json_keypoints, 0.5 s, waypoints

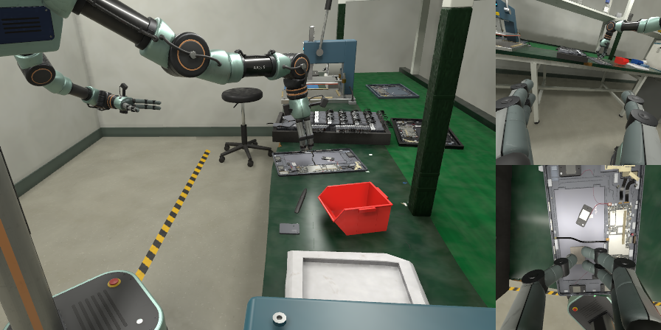R 669 -351 800, 14 -10 -99, -59 -81 0, 6, tips 0 -10 145, 12 12 146, -12 13 146. L 480 348 821, 51 -86 -9, -85 -51 14, 126, tips 0 75 145, 12 -74 147, -12 -74 147. Camera -78 -1029 1191, 56 72 -41, 78 -63 -4
{"right": {"points": [652.3, -339.2, 918.7, 676.6, -340.2, 800.5, 661.4, -361.2, 800.4], "thumb": [0.0, -10.5, 144.7], "index": [11.5, 12.5, 146.3], "middle": [-11.5, 12.7, 146.0]}, "left": {"points": [419.4, 450.9, 832.1, 418.2, 310.4, 831.0, 541.9, 385.5, 810.5], "thumb": [0.0, 75.2, 145.4], "index": [11.5, -74.1, 146.5], "middle": [-11.5, -74.1, 146.5]}}

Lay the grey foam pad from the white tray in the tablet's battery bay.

{"right": {"points": [654.5, -335.7, 894.8, 676.9, -339.3, 776.5, 665.0, -355.4, 776.5], "thumb": [0.0, -5.9, 143.0], "index": [11.5, 8.9, 144.9], "middle": [-11.5, 8.5, 144.6]}, "left": {"points": [419.3, 451.0, 832.1, 418.1, 310.5, 830.9, 541.8, 385.7, 810.6]}}
